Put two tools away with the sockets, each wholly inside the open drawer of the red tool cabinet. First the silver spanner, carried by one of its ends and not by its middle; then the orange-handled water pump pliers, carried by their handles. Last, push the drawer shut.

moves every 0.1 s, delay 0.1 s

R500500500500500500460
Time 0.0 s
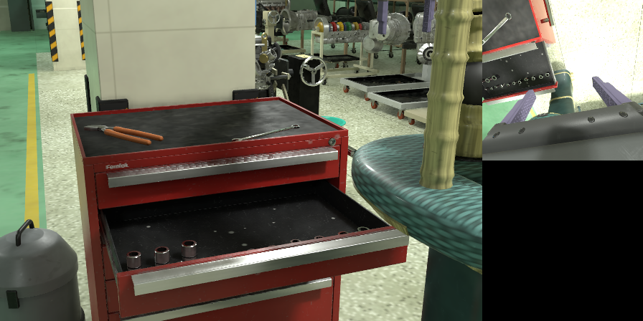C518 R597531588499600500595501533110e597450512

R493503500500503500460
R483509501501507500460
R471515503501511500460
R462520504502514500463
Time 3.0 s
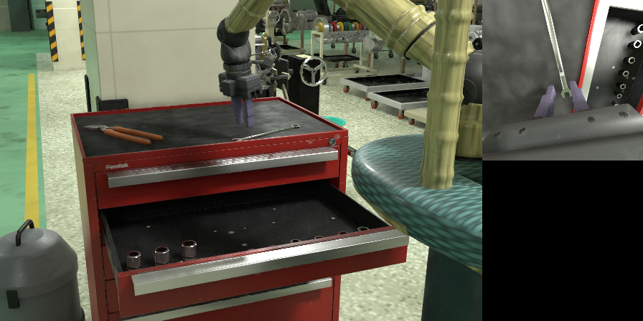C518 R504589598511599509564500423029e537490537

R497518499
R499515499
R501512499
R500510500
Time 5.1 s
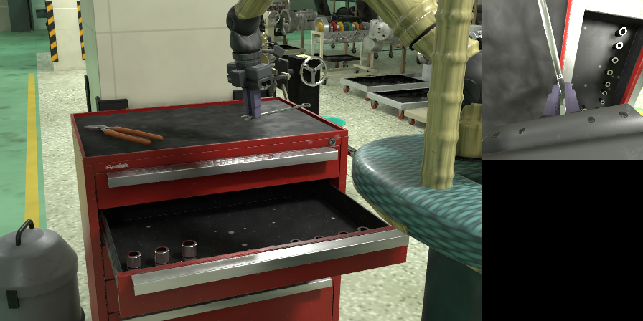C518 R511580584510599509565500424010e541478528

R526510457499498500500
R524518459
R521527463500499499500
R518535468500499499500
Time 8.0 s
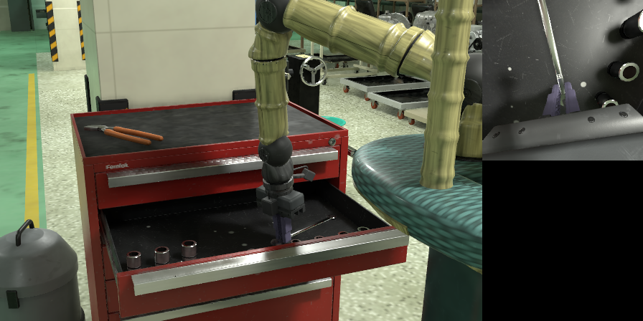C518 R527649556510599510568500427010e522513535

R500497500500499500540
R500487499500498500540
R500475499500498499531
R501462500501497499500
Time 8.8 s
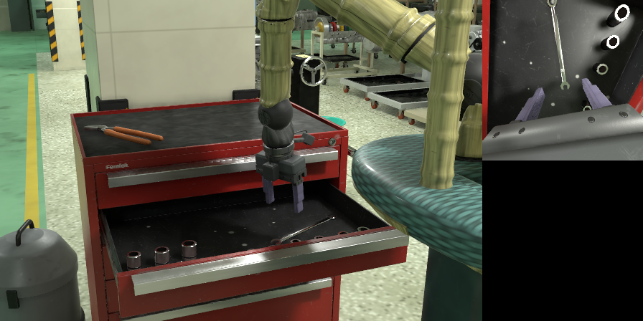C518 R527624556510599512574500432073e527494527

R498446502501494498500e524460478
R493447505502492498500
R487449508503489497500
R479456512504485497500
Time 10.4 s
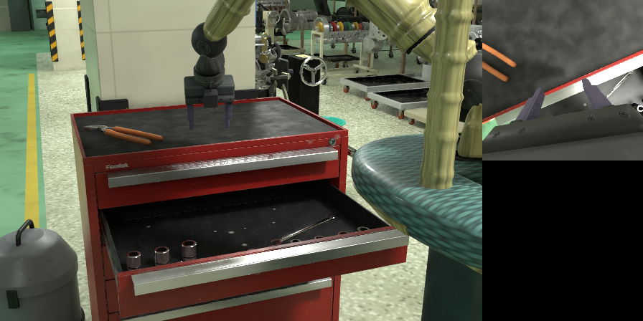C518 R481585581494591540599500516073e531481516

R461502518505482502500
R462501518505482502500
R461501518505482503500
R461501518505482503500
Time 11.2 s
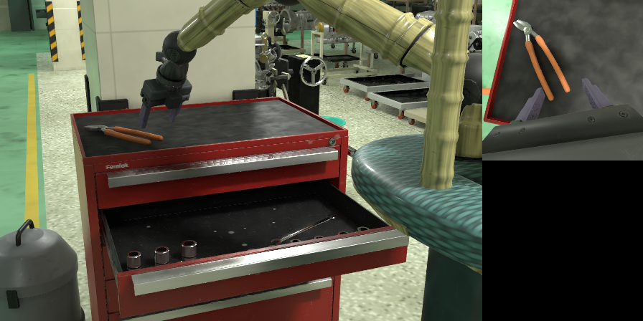C518 R447587596465584541577500564073e526500533

R465501515503484504500
R472501512502487504500
R481500509502491503500
R490499504
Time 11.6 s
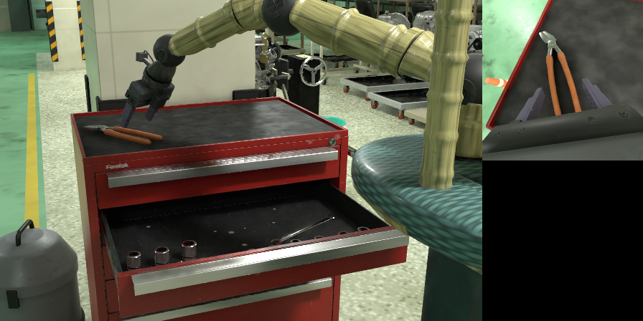C518 R434587602453581536561500579073e526515542

R496499500500498501500
hold
R501500500500500500500
R500501500
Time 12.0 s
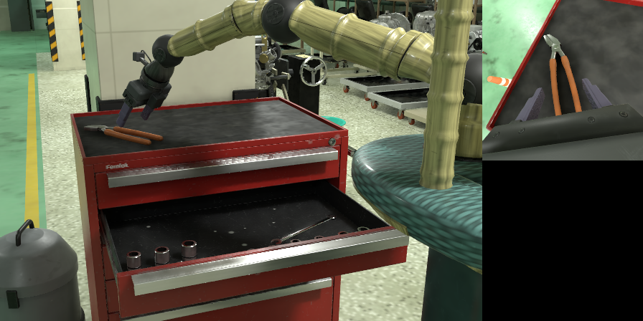C518 R432587603451580535559500581073e526519543

R500508499
R500516498
R500519498
R500517498
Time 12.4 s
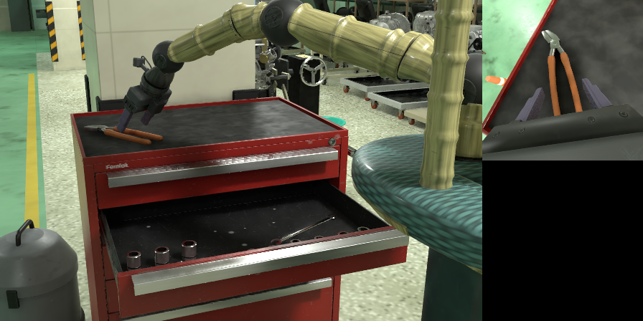C518 R432592603452580535559500581073e525521543

R500514499
R501511500
R501507500
hold
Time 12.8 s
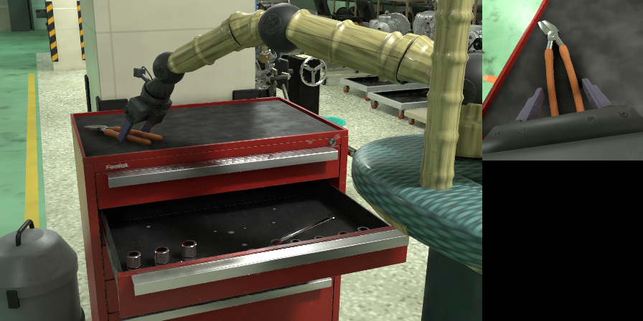C518 R432597602451580536559500581073e524524544

hold
R500503500500500499460
R500503500500500499460
R502503502501501499460
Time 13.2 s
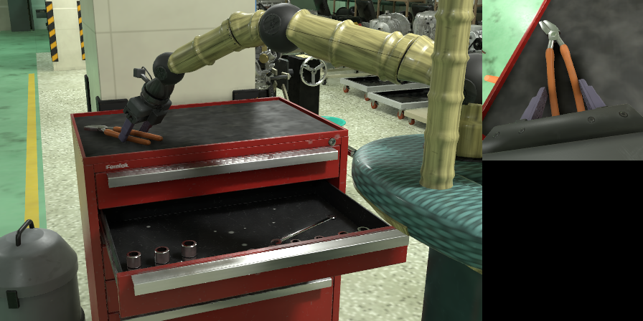C518 R432597602451580535559501581057e524524543

R502503503501501500490
R502503503500500499490
R502503503500500499490
hold
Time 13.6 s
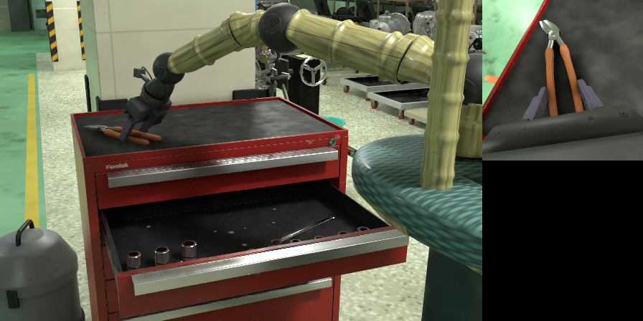C518 R432597602451580535559501580057e524524543

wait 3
R503489501
R505476500
R505463498
R506462496
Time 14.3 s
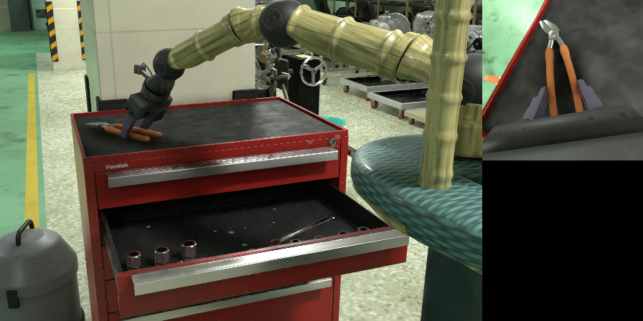C518 R433593602452580535560500580057e525520543

R503475497
R501491499
hold
hold
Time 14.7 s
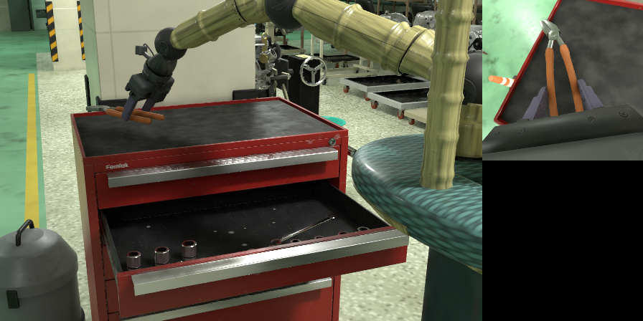C518 R434583601452580535560500580057e527512542

hold
R500498500
R505498496501498501500
R514498488501495501500
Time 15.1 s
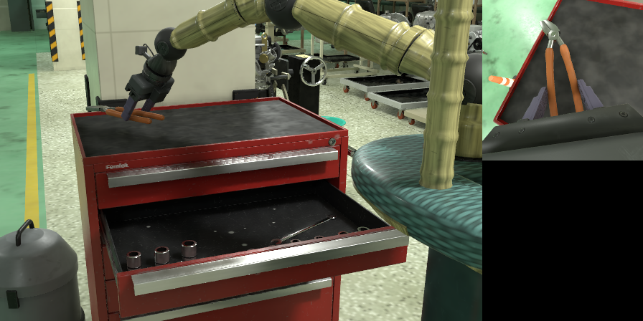C518 R434583601452580535560500580057e527512542

R525496479500491500500
R534497472500487500500
R539498467500485500500
R541499465500485500500
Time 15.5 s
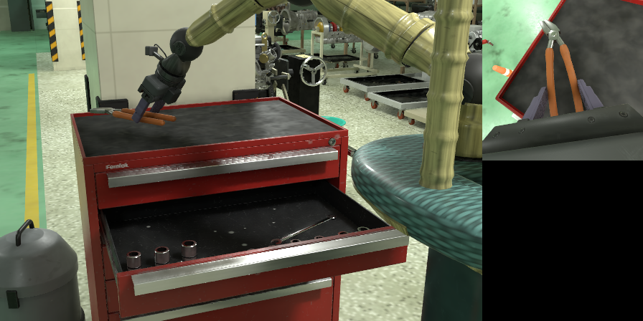C518 R443583593447580530549500587057e536499543

R541498464499485500500
R542499464499484500500
R542499465500484500500
R541500465500484500500
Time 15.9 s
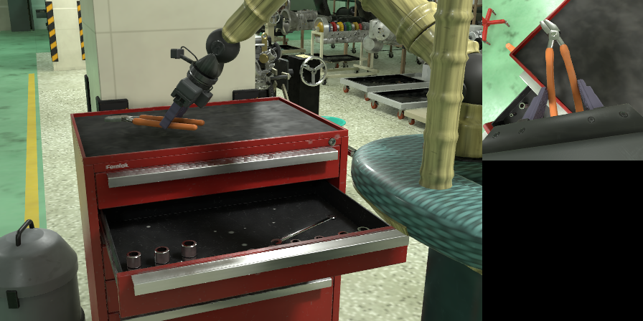C518 R461583578442580517528500596057e552485547

R541502464500484500500
R541506465499485500500
R539515468499486500500
R534525471500487500500
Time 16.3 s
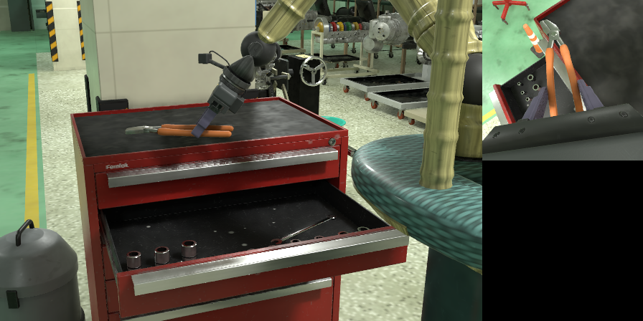C518 R479584563440580503505499600057e567480551

R526535476500489500500
R519544484499493500500e485521512
R511548491499496500500
R505548495
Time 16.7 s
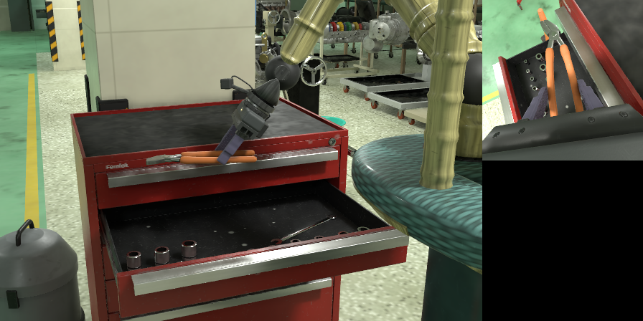C518 R490599553440580494489500599057e568485556

R502541498
R501531500
R501518500
R501506500500500501500
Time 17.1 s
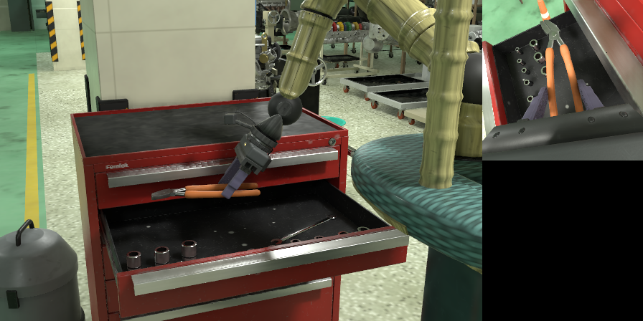C518 R492617552441580493488500599057e557497559

hold
R500498500
hold
hold
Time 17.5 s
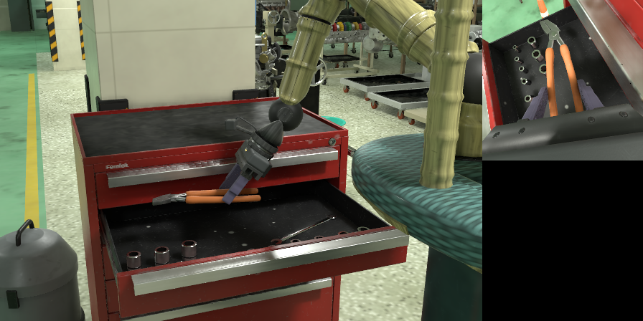C518 R492619552440580493488500599057e556499560

hold
hold
R500498499
hold
hold
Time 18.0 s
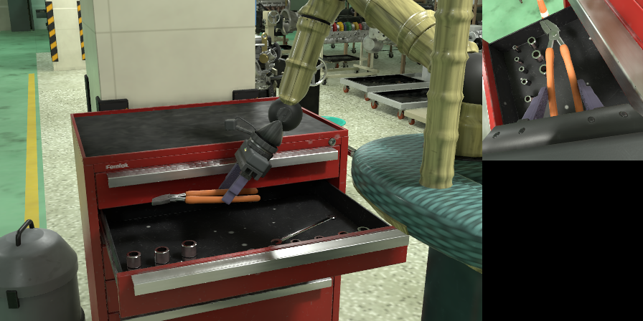C518 R492619552440580493488500599057e556499560

hold
R501508500
R501520500
R500531500
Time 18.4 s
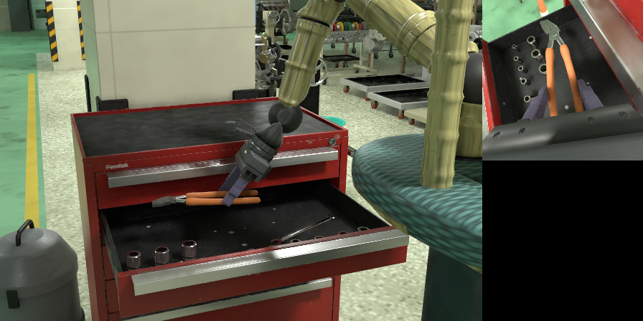C518 R492620552440580493488500599057e555500560

R500537500
R500539500
R501536500
R501528499
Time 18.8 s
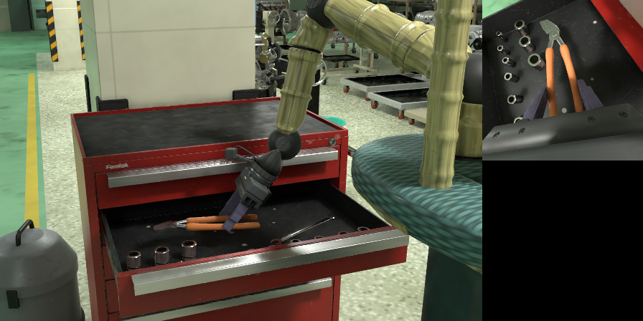C518 R492638552440580493488500599057e550514563

R501520499
R500514500
R500511500
R500506500
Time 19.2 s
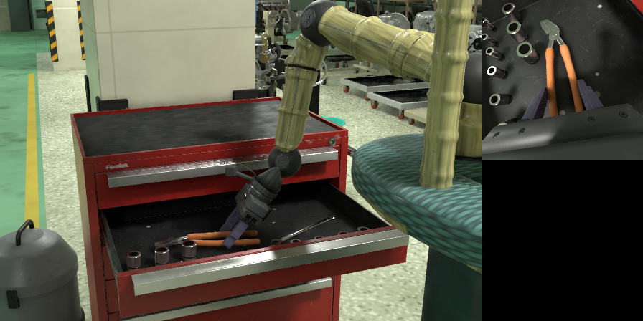C518 R492647552440580493488500599057e547523564

hold
hold
R500499499500500500512
R500496499
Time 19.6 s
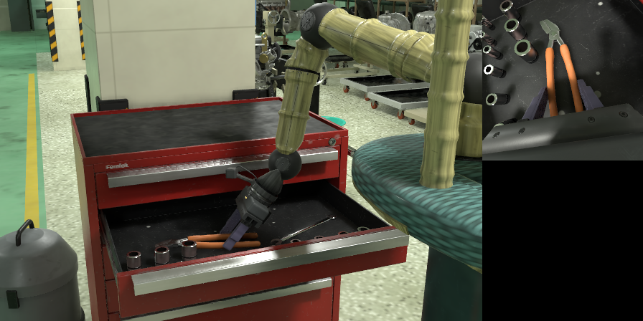C518 R492647552440580493488500599057e547525565

R500486500
R500474500
R500462500
R500455500
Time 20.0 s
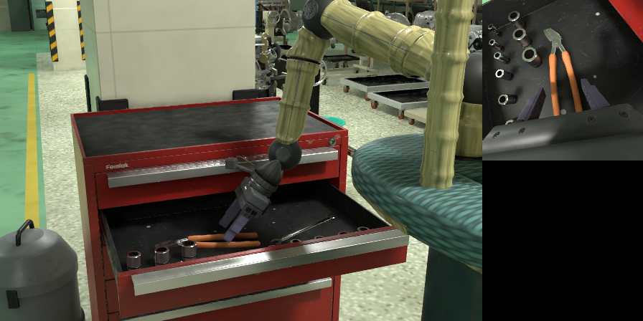C518 R492640552440580493488500599069e548519564

R501458500
R500466499
R500481500
hold
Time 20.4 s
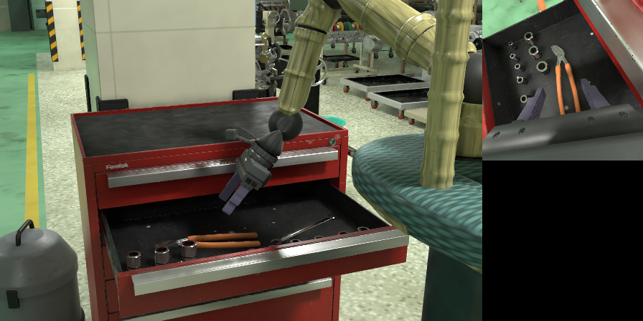C518 R492623552440580493488500599069e554504561

R500500500
hold
R500500498500501500460
R502500488502504500460
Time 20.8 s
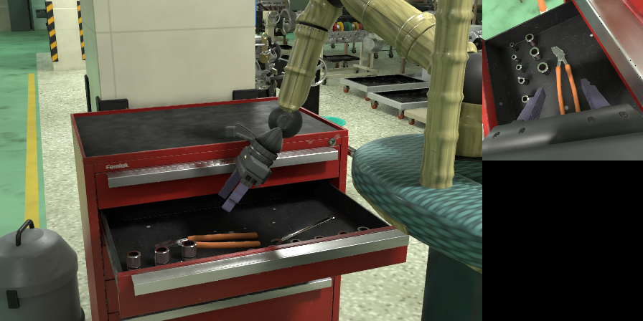C518 R492623552440580493488500599067e555502561

R505500477505507499460
R507499466508511499465
R509499460510514499500
R511500458511515498500
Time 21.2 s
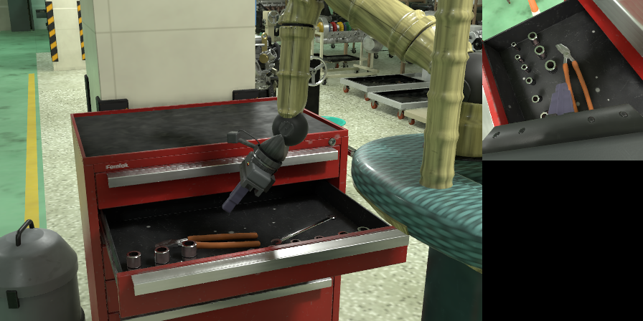C518 R494623540441580506500492600000e541498548

R513500457511516497500
R514500455511516497500
R514500454511516496500
R513500454511516496500
